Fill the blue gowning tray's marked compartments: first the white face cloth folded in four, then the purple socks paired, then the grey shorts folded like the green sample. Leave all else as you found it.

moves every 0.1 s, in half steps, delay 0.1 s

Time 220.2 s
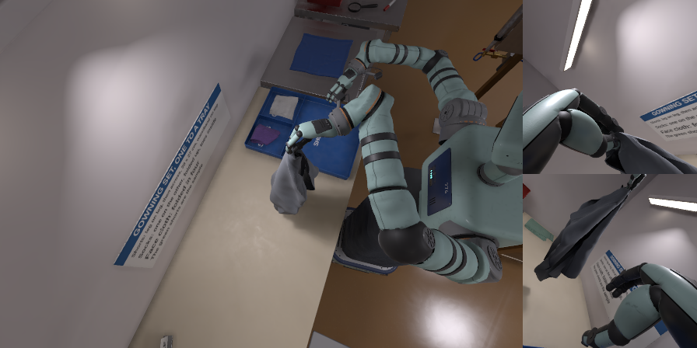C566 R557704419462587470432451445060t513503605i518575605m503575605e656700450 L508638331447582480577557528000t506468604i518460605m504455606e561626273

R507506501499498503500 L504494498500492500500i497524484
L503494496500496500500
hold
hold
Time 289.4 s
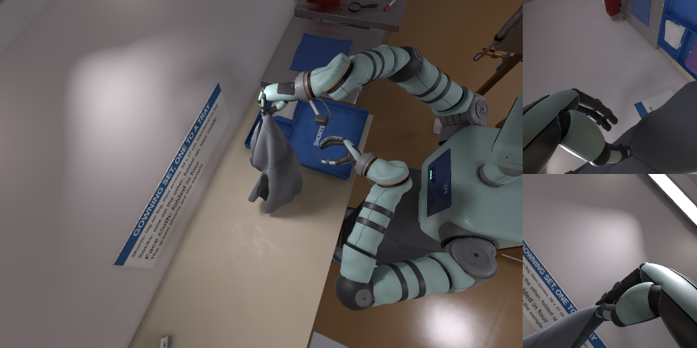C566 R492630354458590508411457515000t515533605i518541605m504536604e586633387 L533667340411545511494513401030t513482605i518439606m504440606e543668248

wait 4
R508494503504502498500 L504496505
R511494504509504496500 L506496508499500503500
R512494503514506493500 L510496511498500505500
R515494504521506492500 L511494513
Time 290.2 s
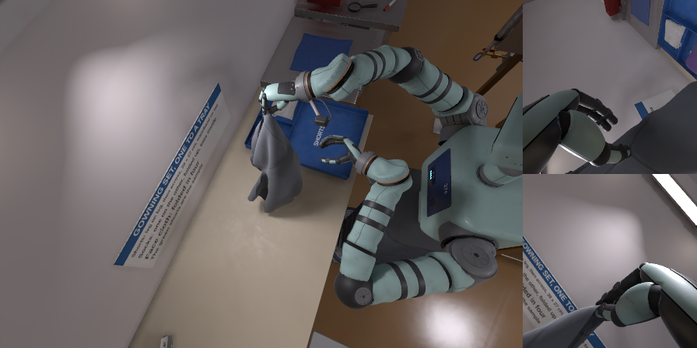C566 R493630355461591515410460515000t515533605i518541605m504536604e586632384 L533667342411544510494512401030t513482605i518439606m504440606e542667250

R516492506522508491500 L511494513500502504500
R519492506524510490500 L512496516499502507500
R519494506526510490500 L512496516
R519494506526508490500 L511494517500500504500
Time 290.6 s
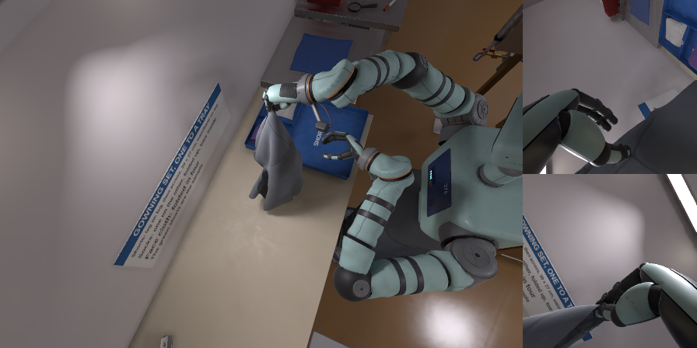C566 R496630357470589534408464513000t515533605i518541605m504536604e586631378 L535667345409540511493511401030t513482605i518439606m504440606e542666254

R519494506526508490500 L511494519499502507500
R519494506526510490500 L511494519
R519494506526510490500 L512496516500500504500
R519494506526510490500 L512496516499500507500
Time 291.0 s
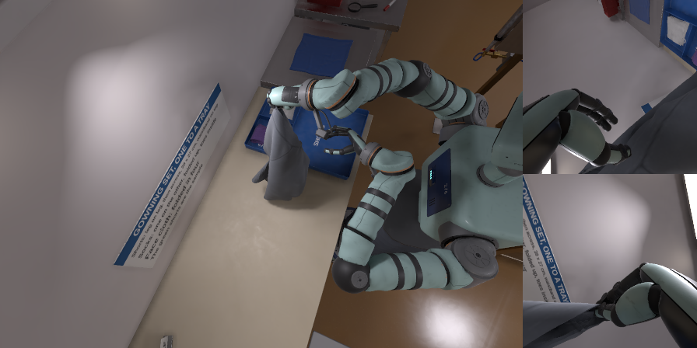C566 R499629359480583552406469513000t515534605i518541605m504536604e586631371 L536666349408537511492510401030t513482605i518439606m504440606e542666258

R519496506526508490500 L511494517
R519496506526508490500 L511494517498502505500
R520496508526510490500 L512496516499502507500
R520496508526510490500 L512496516
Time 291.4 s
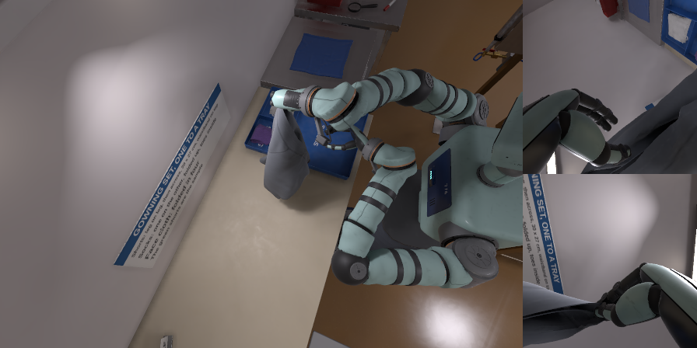C566 R503628361490572569404474514000t515534605i518541605m504536604e586632365 L538665353406533511491509401030t513482605i518439606m504440606e542665263

R517496507524508490500 L511494517500500504500
R516496506522506491500 L510494515498500505500
R513498505517506494500 L510496511
R512498505513504496500 L509496509499500503500
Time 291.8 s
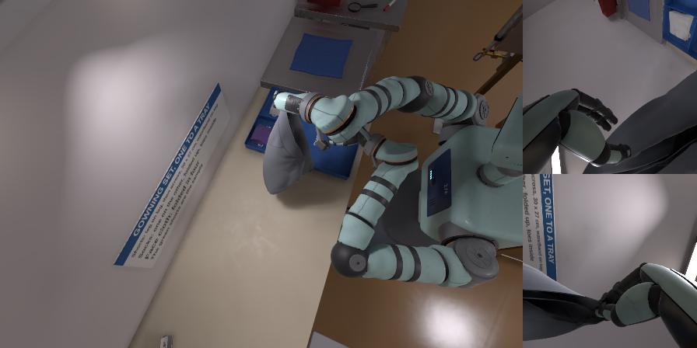C566 R505628362499560580404478515000t515534605i518541605m504536604e586633361 L539665356405530511491508401030t513482605i518439606m504440606e542664266

R511496504507502497500
R507496501
hold
hold
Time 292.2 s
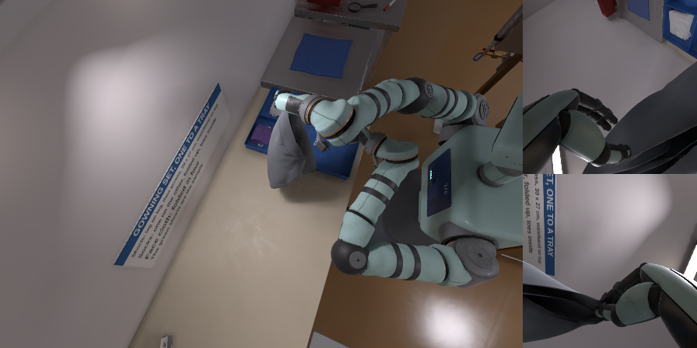C566 R506628362500558582403479515000t515534605i518541605m504536604e586634361 L540665356405529511491508401030t513482605i518439606m504440606e542664267

hold
hold
hold
hold
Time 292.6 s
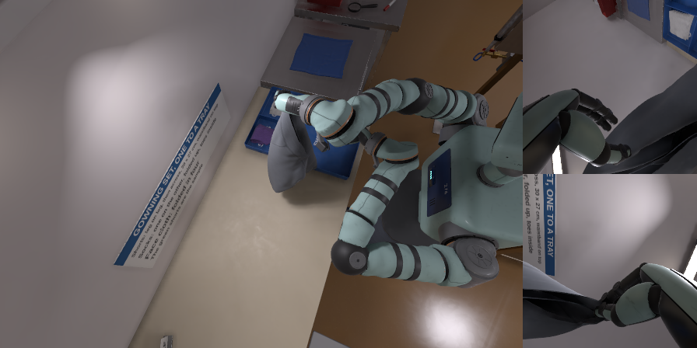C566 R506628362500558582403479515000t515534605i518541605m504536604e586634361 L540665356405529511491508401030t513482605i518439606m504440606e542664267

hold
hold
hold
hold
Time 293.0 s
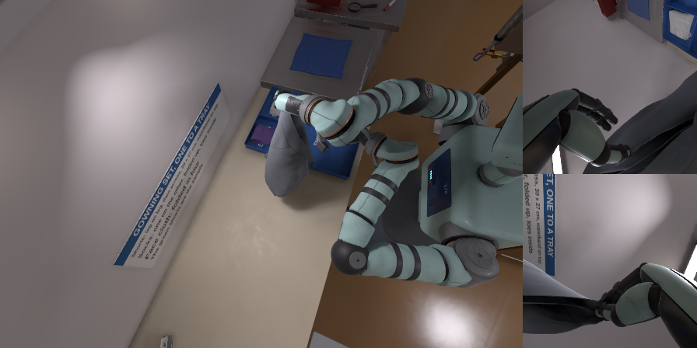C566 R506628362500558582403479515000t515534605i518541605m504536604e586634361 L540665356405529511491508401030t513482605i518439606m504440606e542664267

hold
R508498503
hold
R505498502
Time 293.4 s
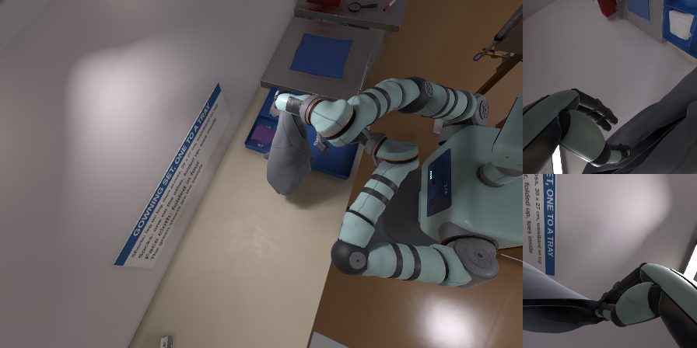C566 R506628362500558582403479515000t515534605i518541605m504536604e586633362 L540665356405529511491508401030t513482605i518439606m504440606e542664267

hold
hold
hold
hold
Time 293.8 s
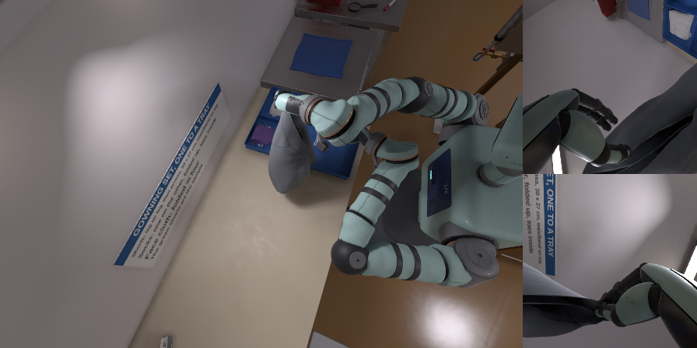C566 R506628362500558582403479515000t515534605i518541605m504536604e586633362 L540665356405529511491508401030t513482605i518439606m504440606e542664267

hold
hold
hold
hold
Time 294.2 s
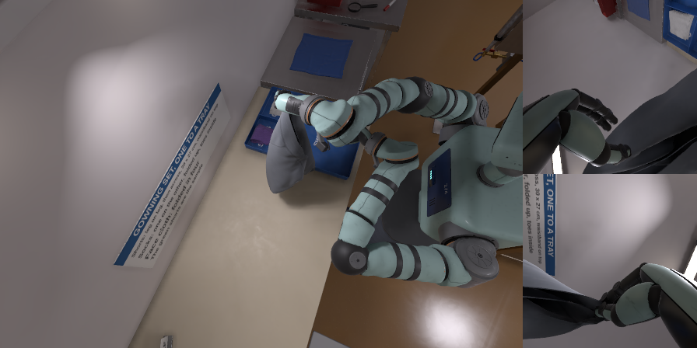C566 R506628362500558582403479515000t515534605i518541605m504536604e586633362 L540665356405529511491508401030t513482605i518439606m504440606e542664267

hold
hold
hold
hold
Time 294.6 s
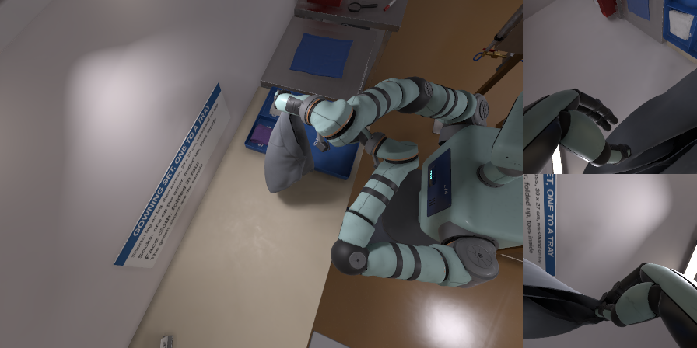C566 R506628362500558582403479515000t515534605i518541605m504536604e586633362 L540665356405529511491508401030t513482605i518439606m504440606e542664267

hold
hold
hold
hold
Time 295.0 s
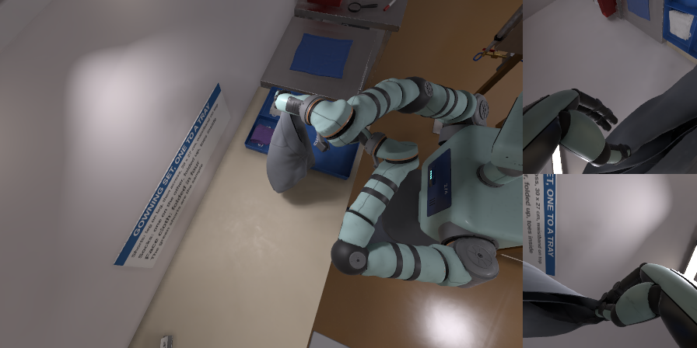C566 R506628362500558582403479515000t515534605i518541605m504536604e586633362 L540665356405529511491508401030t513482605i518439606m504440606e542664267

hold
hold
hold
hold
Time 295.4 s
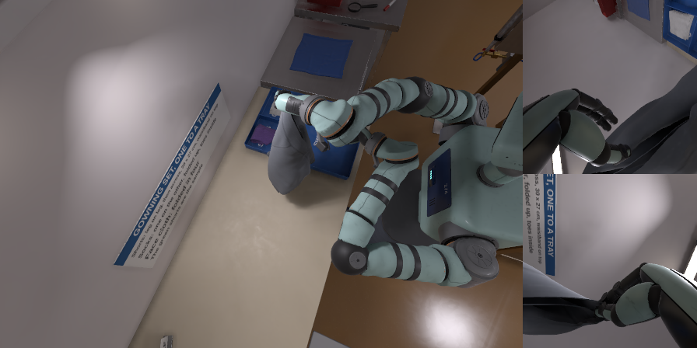C566 R506628362500558582403479515000t515534605i518541605m504536604e586633362 L540665356405529511491508401030t513482605i518439606m504440606e542664267

hold
hold
hold
hold
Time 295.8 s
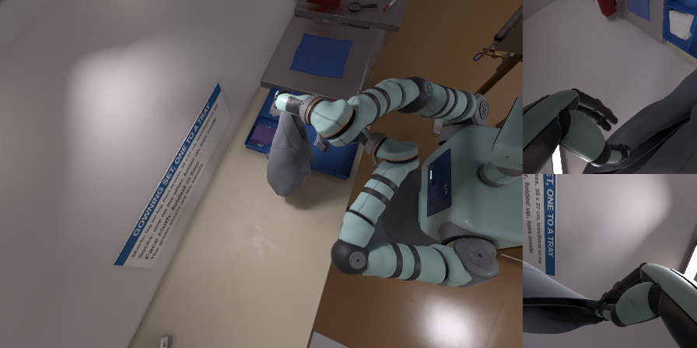C566 R506628362500558582403479515000t515534605i518541605m504536604e586633362 L540665356405529511491508401030t513482605i518439606m504440606e542664267

hold
hold
hold
hold
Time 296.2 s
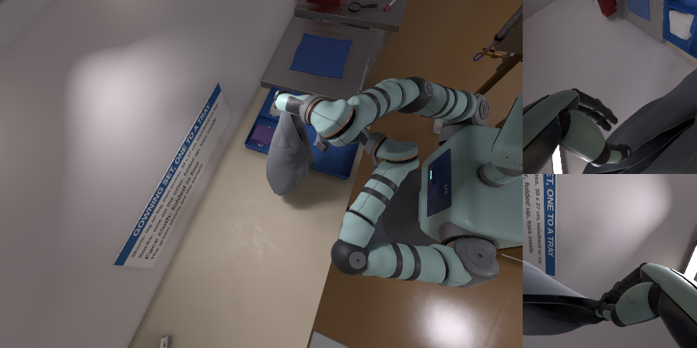C566 R506628362500558582403479515000t515534605i518541605m504536604e586633362 L540665356405529511491508401030t513482605i518439606m504440606e542664267

hold
hold
hold
hold
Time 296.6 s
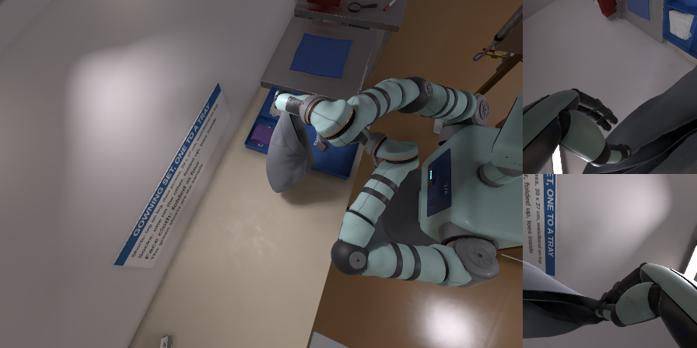C566 R506628362500558582403479515000t515534605i518541605m504536604e586633362 L540665356405529511491508401030t513482605i518439606m504440606e542664267

hold
hold
hold
hold
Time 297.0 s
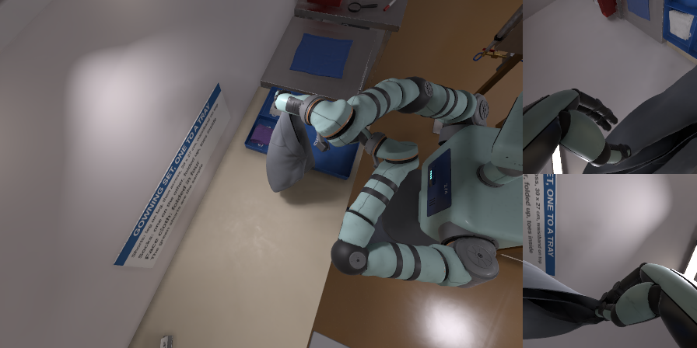C566 R506628362500558582403479515000t515534605i518541605m504536604e586633362 L540665356405529511491508401030t513482605i518439606m504440606e542664267

hold
hold
hold
hold
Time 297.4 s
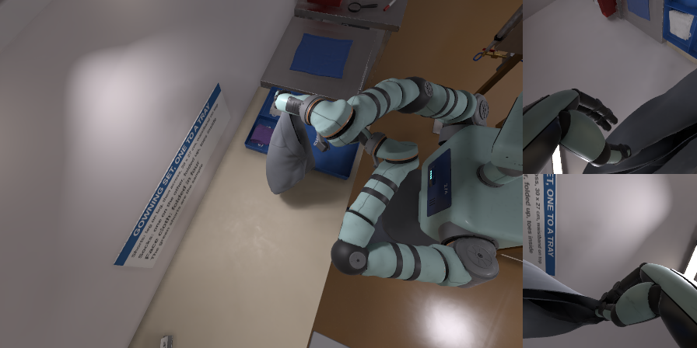C566 R506628362500558582403479515000t515534605i518541605m504536604e586633362 L540665356405529511491508401030t513482605i518439606m504440606e542664267

hold
hold
hold
hold
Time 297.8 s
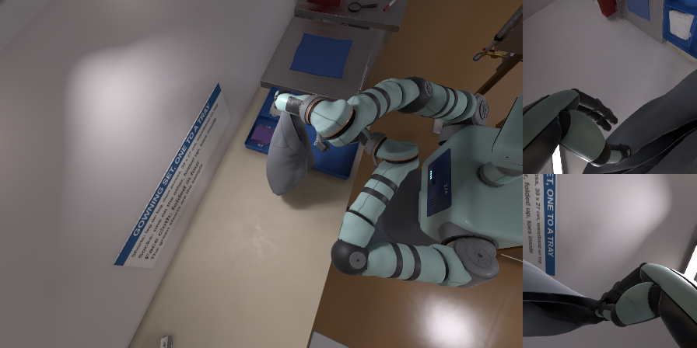C566 R506628362500558582403479515000t515534605i518541605m504536604e586633362 L540665356405529511491508401030t513482605i518439606m504440606e542664267

hold
hold
hold
hold
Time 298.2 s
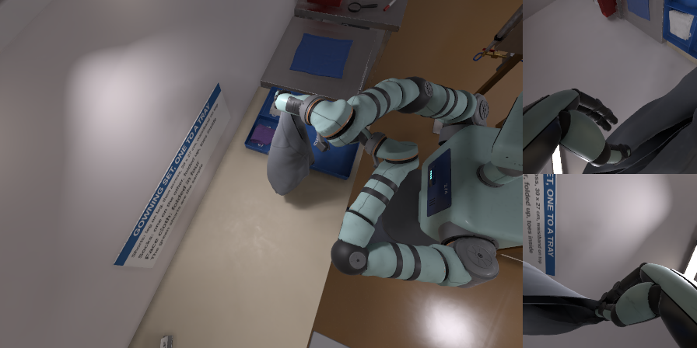C566 R506628362500558582403479515000t515534605i518541605m504536604e586633362 L540665356405529511491508401030t513482605i518439606m504440606e542664267

hold
hold
hold
hold
hold
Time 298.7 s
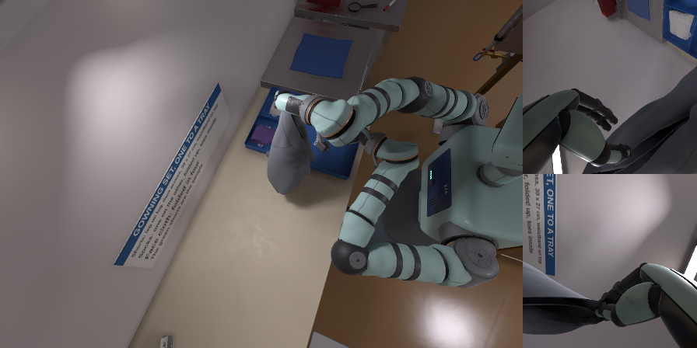C566 R506628362500558582403479515000t515534605i518541605m504536604e586633362 L540665356405529511491508401030t513482605i518439606m504440606e542664267

hold
hold
hold
hold
